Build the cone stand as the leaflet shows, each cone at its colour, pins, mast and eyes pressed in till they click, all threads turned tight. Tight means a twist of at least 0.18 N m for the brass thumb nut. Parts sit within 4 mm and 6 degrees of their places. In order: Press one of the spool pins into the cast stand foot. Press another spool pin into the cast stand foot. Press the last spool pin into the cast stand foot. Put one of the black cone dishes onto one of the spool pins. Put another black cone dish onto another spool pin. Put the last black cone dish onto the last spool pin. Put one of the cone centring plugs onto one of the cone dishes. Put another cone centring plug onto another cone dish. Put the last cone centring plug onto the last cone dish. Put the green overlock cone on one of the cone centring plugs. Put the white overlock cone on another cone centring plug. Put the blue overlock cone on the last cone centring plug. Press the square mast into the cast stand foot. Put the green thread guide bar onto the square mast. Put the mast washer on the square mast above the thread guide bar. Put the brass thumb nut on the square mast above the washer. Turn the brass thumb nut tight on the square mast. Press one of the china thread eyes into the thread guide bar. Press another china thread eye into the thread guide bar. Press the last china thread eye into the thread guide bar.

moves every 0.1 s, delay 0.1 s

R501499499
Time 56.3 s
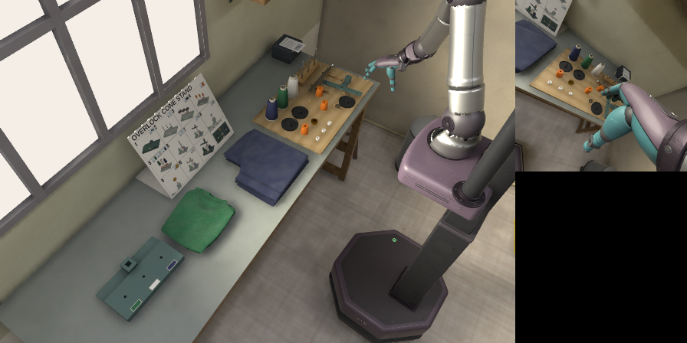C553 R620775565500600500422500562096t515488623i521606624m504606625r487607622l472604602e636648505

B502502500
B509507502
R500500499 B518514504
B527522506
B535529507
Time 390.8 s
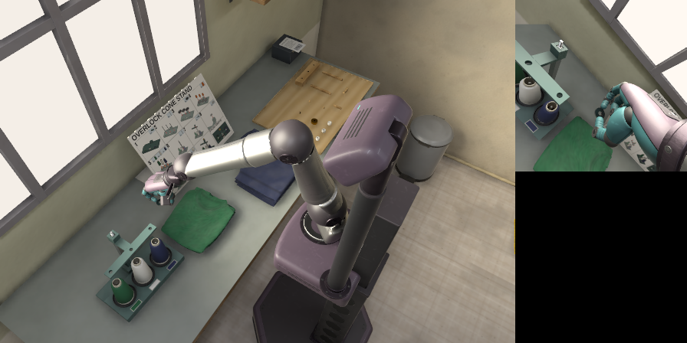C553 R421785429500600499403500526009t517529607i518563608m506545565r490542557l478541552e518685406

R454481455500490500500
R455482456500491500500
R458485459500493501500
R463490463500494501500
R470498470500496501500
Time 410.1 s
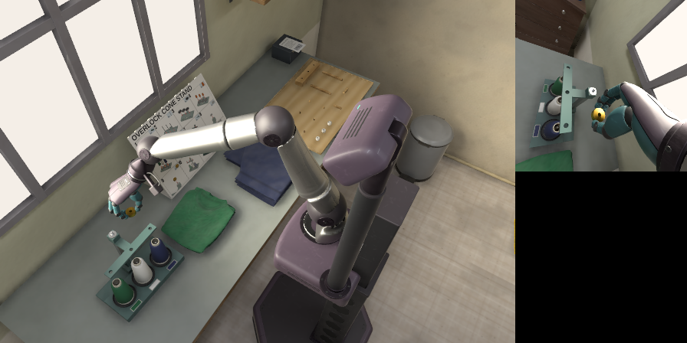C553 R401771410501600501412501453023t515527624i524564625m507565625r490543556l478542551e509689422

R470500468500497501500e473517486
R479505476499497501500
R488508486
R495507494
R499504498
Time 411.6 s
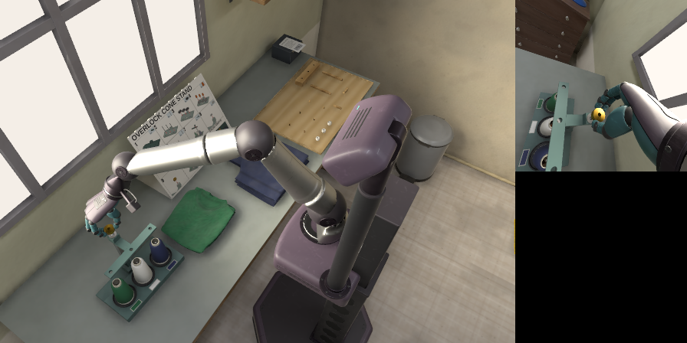C553 R394774402500600500413500450023t515527624i524564625m507565625r490543556l478542551e500695418

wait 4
R502500501
R501502501500500499500
R501504501
R501504501
R501504500
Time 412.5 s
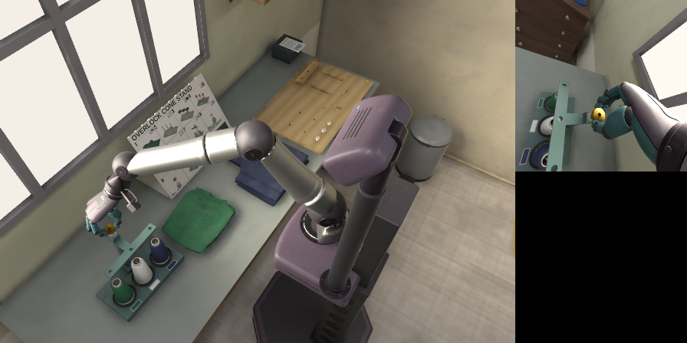C553 R394776402501600500413501450023t515527624i524564625m507565625r490543556l478542551e499695418

R502503500
R502504500t502515496
R502505500
R502505501
hold
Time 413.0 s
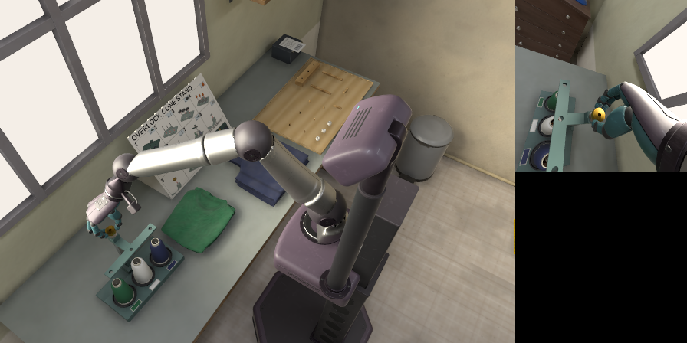C553 R394778402501600500414501450023t515527624i524564625m507565625r490543556l478542551e499696419

hold
hold
R502499501500510500500
R502499500500522500500t502517495i498490497m499492497
R502500500501538500500t502518495m499491497
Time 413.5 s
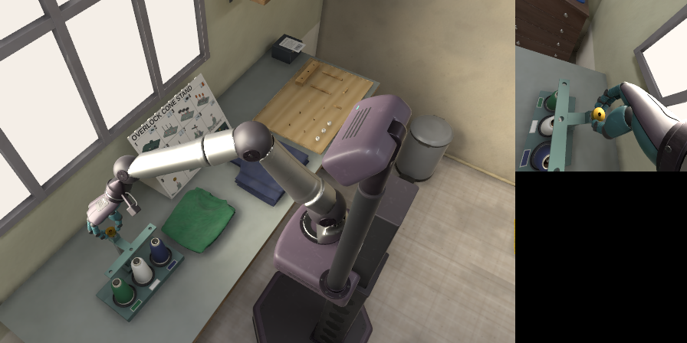C553 R394778402502600500409501459023t515528624i524565625m507566625r490543556l478542551e500695416

R502500500500549500500
R502500501500557500500
R501500501500560500500e506520414
R501499501501562501500
R501499501502565501500
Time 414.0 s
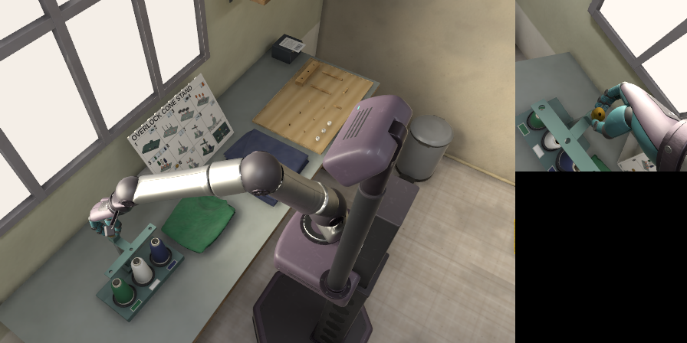C553 R394779402502600498407502536022t516528624i524565625m506565625r490543556l478542551e503699386

R501499501502567501500
R501498501501569500500
R501499501501564500500
R502499500501553500500
R502499501501536500500
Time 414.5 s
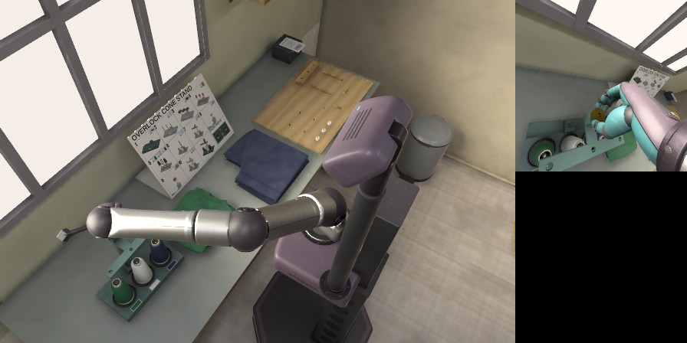C553 R393778402499600499480501598022t515527624i524564625m506565625r490543556l478542551e492721370

R502499501501520500500
R502499501
hold
hold
R502499501499490500500t501515496i499493498m500494498
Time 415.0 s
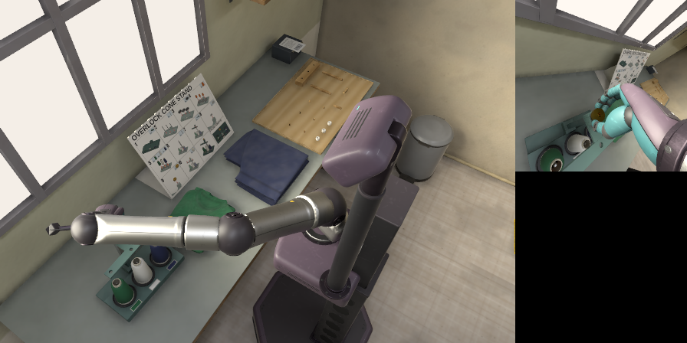C553 R393778402499600500492500600022t515527624i524564625m506565625r490543556l478542551e488725372

R502500501500479500500t500506499i500497499m500498499
R502499501500461500500t500499500i500501500m500501500
R502500500500448500500t500497500i500503500m500503500
R502500500500439500500t500496500i500505500m500505500
R503500500500436500500m500505500
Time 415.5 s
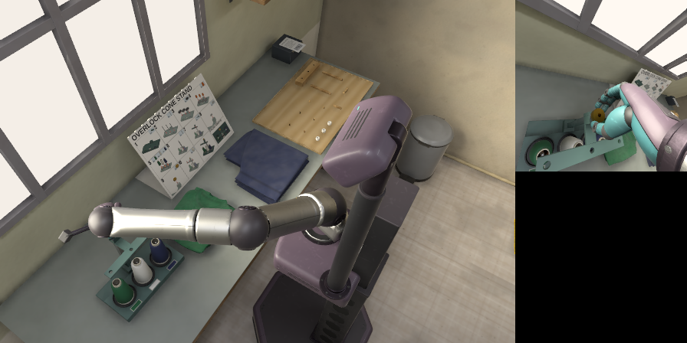C553 R393779403501600498433502574031t516523625i524568625m506569625r490543556l478542551e499711372

R502500500500436500500i500504500m500503500r500499501l500500501e517452553
R502499499500437501500t499499500r500498504
R502499499500438501500t499500500r500499503l501498505
R502497499500439501500r500499506l500499503
R501496500500439501500r500499505l501497504
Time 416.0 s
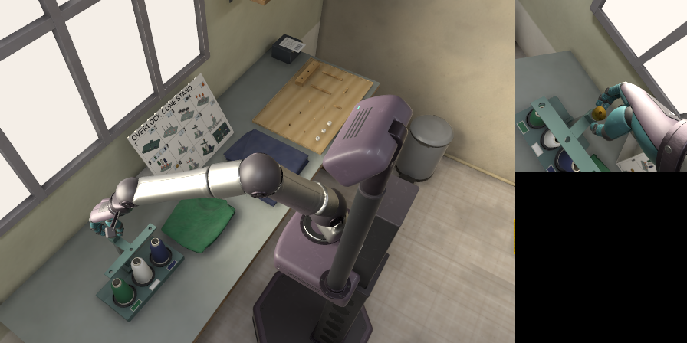C553 R394780402503600501400503500034t515522625i524571625m506571625r490541560l478540555e502695400

R500495500499437501500m500501500r500500504l501498503
R501496500498436501500r500500502l501499503e474521565
R501496501498434501500r500500502e467533553
R501497501498434500500e461544539
R501497501498435500500l500500501
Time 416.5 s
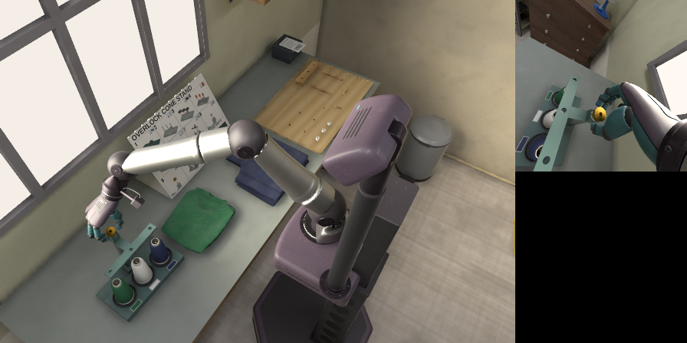C553 R394779402501600503450503414034t515522625i524571625m506572625r490541565l479539558e492703426

R502498502498443499500
R502499502498455499500
R503499502499471499500
hold
R503499501
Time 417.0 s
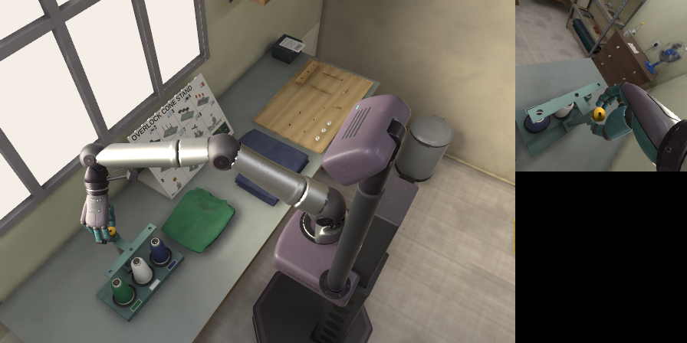C553 R394779402500600502499502400034t515522625i524571625m506572625r490541565l479539559e478721429

hold
hold
Rt500503500i500498500m500498500
Rt500506500i500495500m500496500
Rt500506500
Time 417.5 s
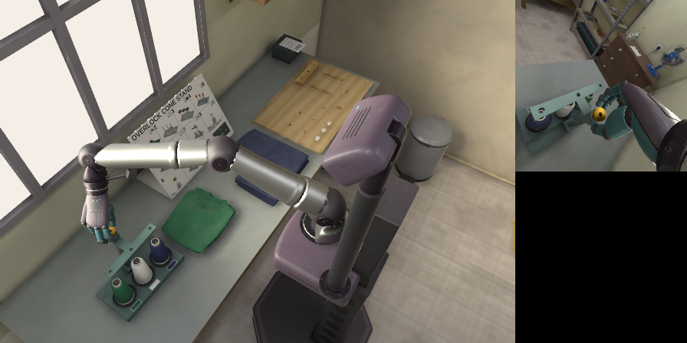C553 R394779403501600502500502400028t515526625i524568625m506569625r490541565l479539559e478721429

Rt500505500i500495500m500496500
Rt500502500i500495500m500496500
Rt500505498i499498499m500498499
Rt501513496i499496498m500496498r500500498l500501498
Rt502520494i498493497m500493497r500500497l501500497
Ri499492498l501500497
R502498500500507500500t502517495i499491498m500492497r500500497l501501497
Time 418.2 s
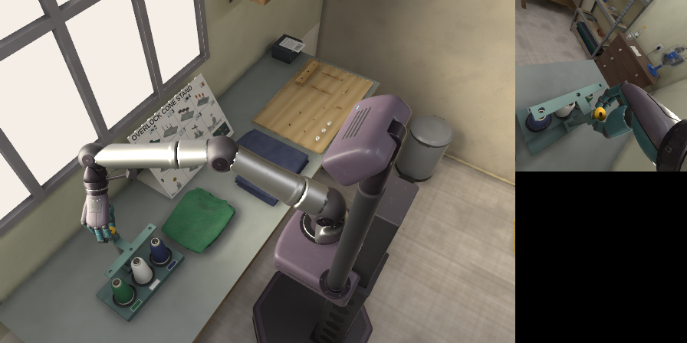C553 R394779403501600502500502400022t515529624i524566625m506568625r490541563l479539556e478721429

R502498499500516500500r500500497l500500498
R501498499500533500500l500500498
R501498499500548501500r500500497l500500498
R502498500500549501500
R502498500500539501500
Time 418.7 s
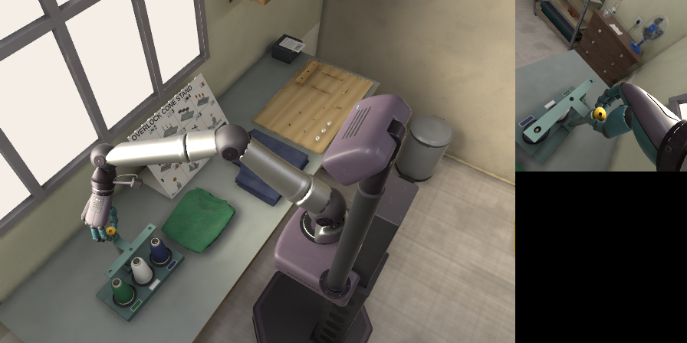C553 R394779402502600501453502412022t515529624i524566625m506567625r491541559l479539553e489706429

R501499500500528501500r499501498l500501499
R501498500500523501500
R501498500500522501500
R501498500500522500500r500501499l500501499
R501499500501532500500e514485470
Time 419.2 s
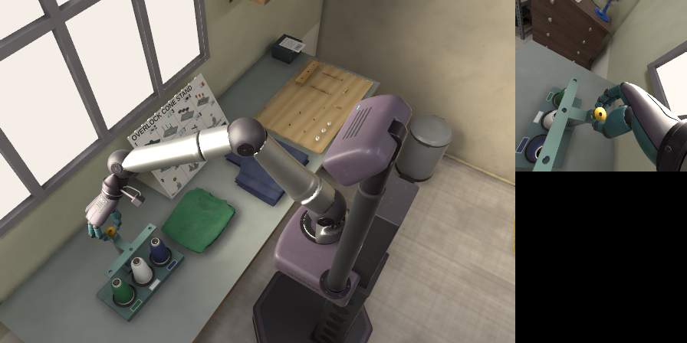C553 R394779402502600500424502435022t515529624i524565625m506567624r490542557l479541552e496699424

R501499500501546500500
R501499499501556500500
R501500500501559500500
R500500500501560500500
R500499501501561500500e504524414
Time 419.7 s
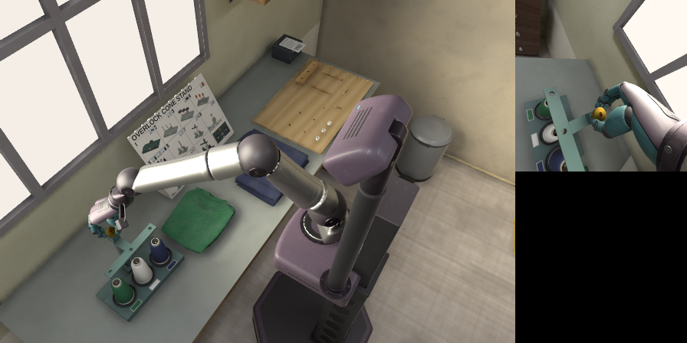C553 R394779402503600499400503506022t515529624i524565625m506567624r490542557l478541551e503695399

R500499501501562501500
R500498501502564501500
R500498501502565500500
R500498501502566499500
R501499501502560499500
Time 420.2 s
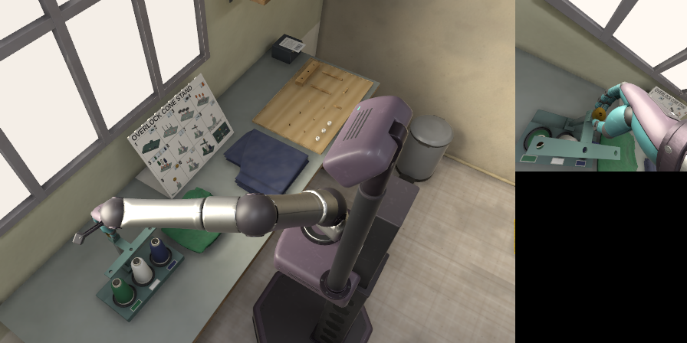C553 R393779402501600497446503584022t515529624i524565625m506567624r490542557l478541551e498713372

R502499501502549499500
R502499502501534499500
hold
R503499501500507499500
hold
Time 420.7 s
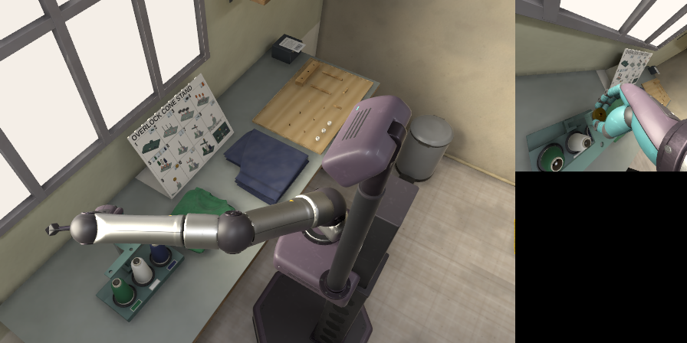C553 R393779402500600498491502600022t514529624i524565625m506567625r490542557l478541551e488725373

R502499501
hold
hold
R502499501500491500500t502510498i499496499m500496499
R502499501500479500500t500501500i500499500m500499500
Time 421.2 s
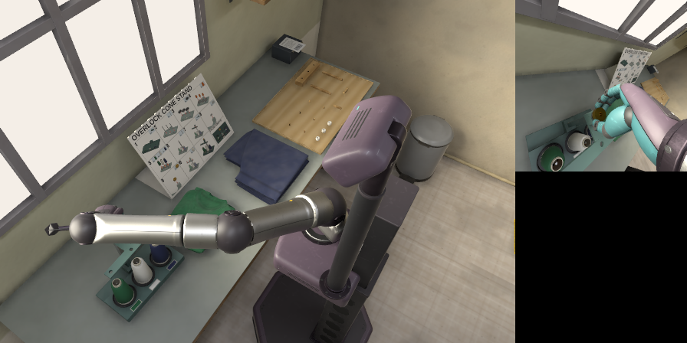C553 R393779402500600498489502599022t515528624i524565625m506567625r490542557l478541551e488725373

R503499501500462500500t500498500i500502500m500502500
R502499501500448500500t499497500i500504500m500504500
R503500501500439500500t499497500i500505500m500505500
R503499501500436501500i500503500m500502500
R503500500500436501500t500499499m500499500
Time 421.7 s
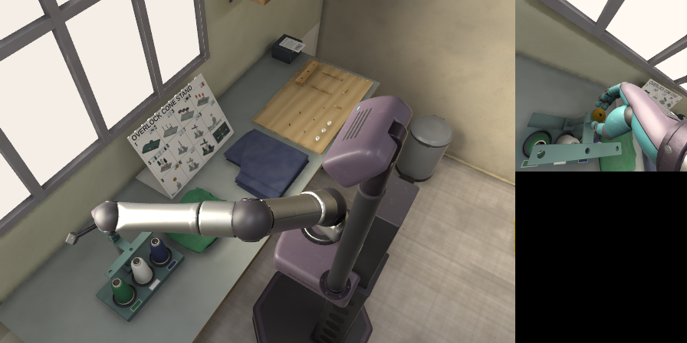C553 R393779403503600499420503560032t515524625i524570625m506571625r490542557l478541551e501707376

R502499499500437501500t500498500r500499501l500499501e509460566
R502499499499438501500i500501500m500499500r500500503l501498503
R502498499499439501500t500499500m500501500r500499503l500499505
R502497500499439501500r500499507l500499504
R501496500499437501500
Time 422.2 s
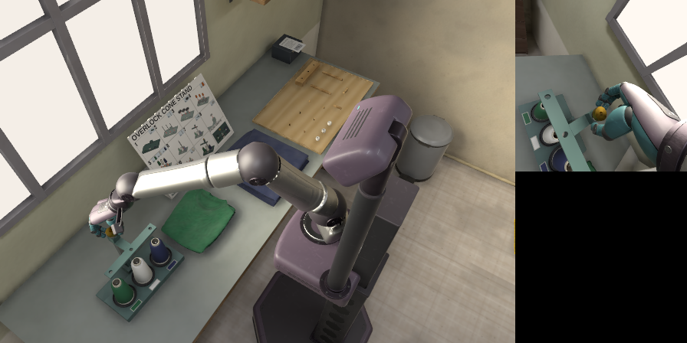C553 R394780402504600502404504473034t515522624i524571625m506571625r490540562l478539556e501695407

R501496500498436501500l501500502e474520564
R501496501498435501500r500500502e467532552
R501497501497434500500l500500502e461544539
R502498501498435500500r500500501l500500502
R502499502498443500500
